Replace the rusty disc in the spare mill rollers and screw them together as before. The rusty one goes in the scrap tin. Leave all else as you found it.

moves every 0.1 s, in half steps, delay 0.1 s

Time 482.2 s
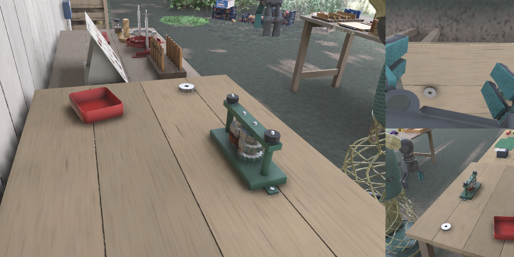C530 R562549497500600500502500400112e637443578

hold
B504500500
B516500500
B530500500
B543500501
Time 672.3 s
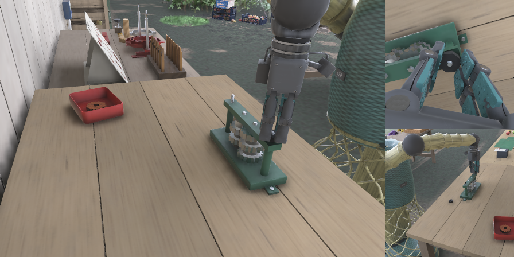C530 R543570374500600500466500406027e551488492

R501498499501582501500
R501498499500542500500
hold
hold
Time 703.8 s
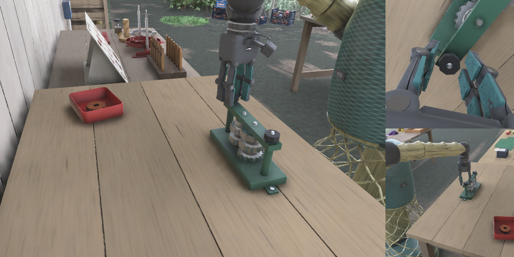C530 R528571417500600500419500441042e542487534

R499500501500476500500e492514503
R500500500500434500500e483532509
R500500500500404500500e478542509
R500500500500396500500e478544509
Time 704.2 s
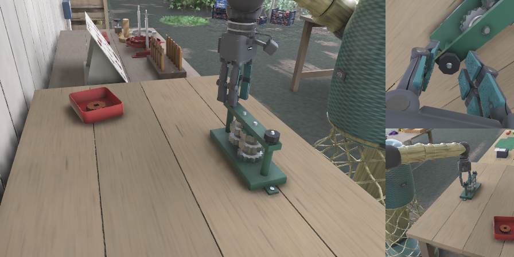C530 R528571417500600500442500419042e541490535

R500500500500396500500e479544508
R501502501501396501500e482544505
R500500500501396501500e485540505
R501500499500396500500e486538503
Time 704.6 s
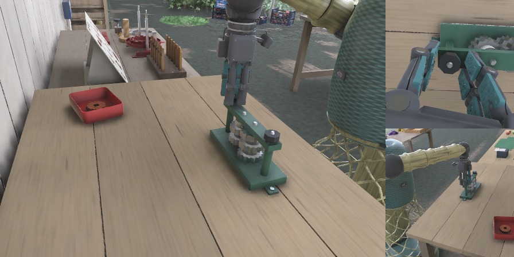C530 R528571418499600500516500401042e536500537

R500500500500396500500e487536502
R500500500500394500500e487536502
R500500500500394500500e489534500
R500500500501396501500e490532499
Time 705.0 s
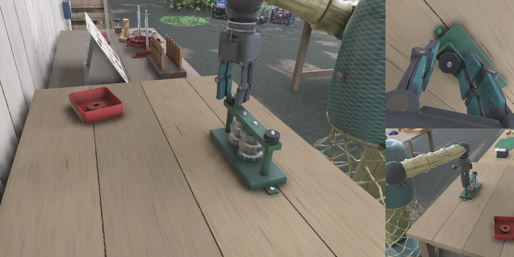C530 R528571417500600500582500442042e533508538

R500500500501396501500e490532499
R500500500501396501500e492528500
R500500500500396500500e493526499
R500500500501396499500e493528499
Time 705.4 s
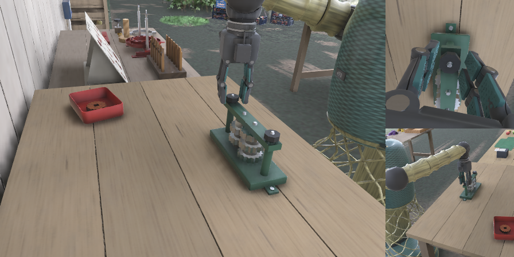C530 R528571418499600500600501507042e531515538

R500500500500396500500e493528499
R500502500500396500500e494524497
R500500500501394501500e494526497
R501500499500394500500e494526497
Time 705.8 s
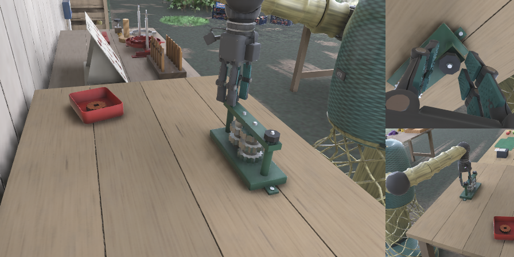C530 R528571418500600500558500581042e530521538

R501500499500396500500e496522499
R500500500500396500500e496522499
R501500501501396501500e496524499
R500500500501396501500e497518497
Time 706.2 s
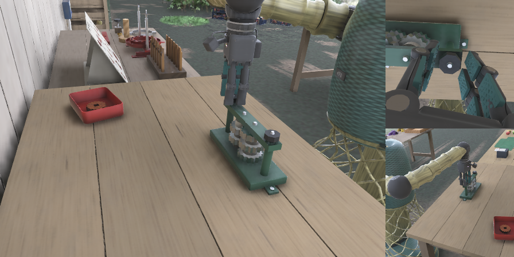C530 R528571418500600500484500599042e529526538

R501500499500396500500e497518497
R500500500501396499500e497520497
R500500500500394500500e497518497
R501500499500394500500e497520497
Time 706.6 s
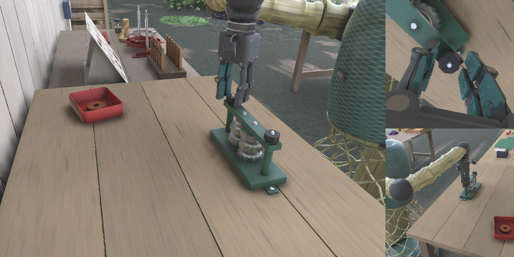C530 R528571418500600500425500566042e528530537

R500500500500418500500
R500502500501462501500
hold
R503498500500500500500
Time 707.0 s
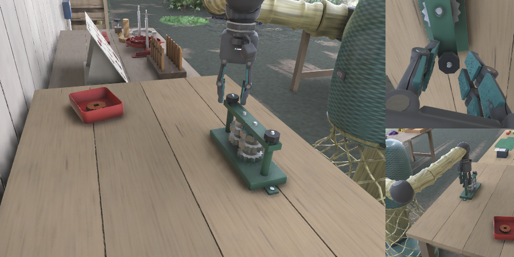C530 R528571418499600500401499515042e528532537

hold
R500500500500500500460
R500500500500500500460
R500500500500500500460
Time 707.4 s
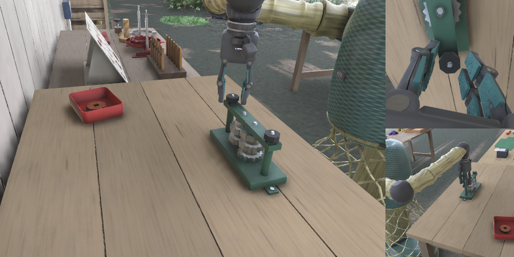C530 R528571418499600500401499515041e528532537

R500500500500500500472
hold
hold
R500500500500524500500e500500500
R500500500500566500500e501492499
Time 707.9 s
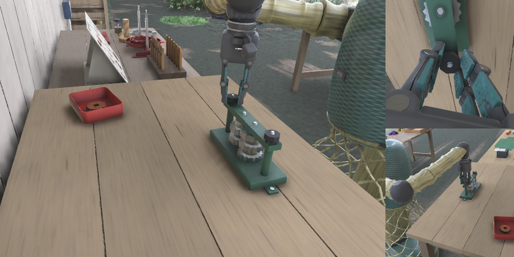C530 R529571418499600500401499517027e528532537

R500500500500594500500e501490501
R500500500500602500500
R500500500500604500500e503480503
R500500500500606500500e503484503
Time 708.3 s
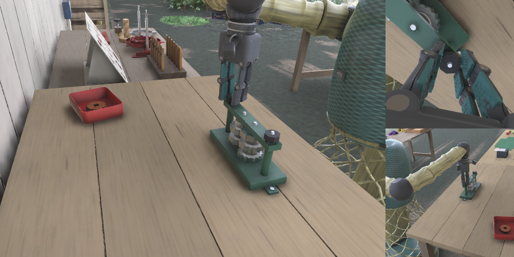C530 R529571418500600501434499575027e528529537

R500500500499606501500e503484503
R500500500499604501500
R500500500497604500500e504476504
R500500500497606500500e503484503
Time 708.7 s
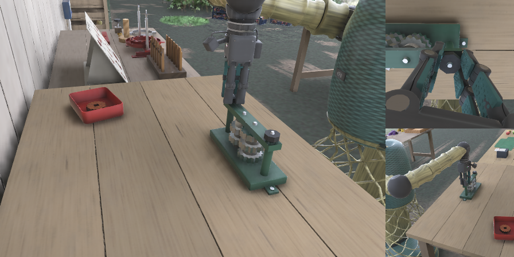C530 R529571418500600501507499600026e529525537

R500500500499604501500e503484506
R500500500499604501500
R500500500499606501500e506474505
R500500500499606501500e506478503
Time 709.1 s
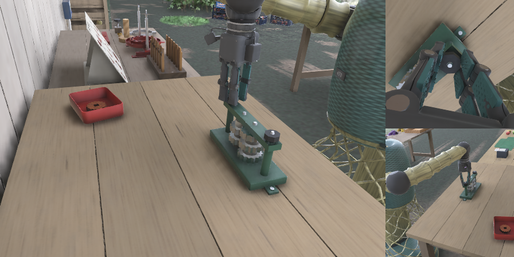C530 R528571417500600501576499565026e530520538

R500500500499604501500e507474504
R500500500499604501500e507472504
R500498500499604501500e509468503
R501498501499604501500e508470500
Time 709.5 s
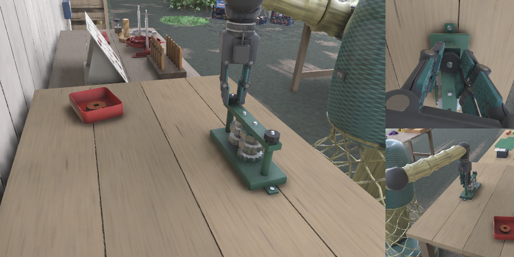C530 R528571417500600500600500493026e531515538

R501498501500606503500e510468501
R501498501501606501500
R503498500500604500500e513462495
R503498500500604500500e513466495
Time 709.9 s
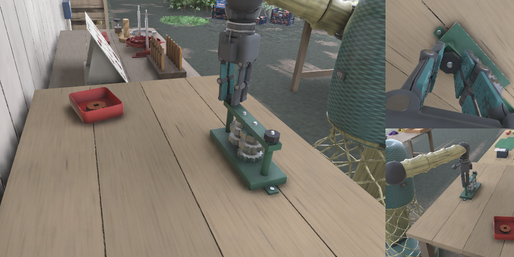C530 R528571418500600500565500424026e533508538

R503498500500604500500e514464494
R503498500500604500500e515460492
R503498500500604500500e515460492
R503498500500606500500e518458492
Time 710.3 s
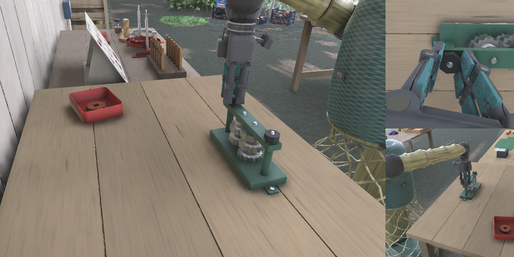C530 R528571418500600500493500400026e536500537

R503498500500606500500e520458491
R501498499500604500500e521456489
R501498499500580500500
R501498499500542500500
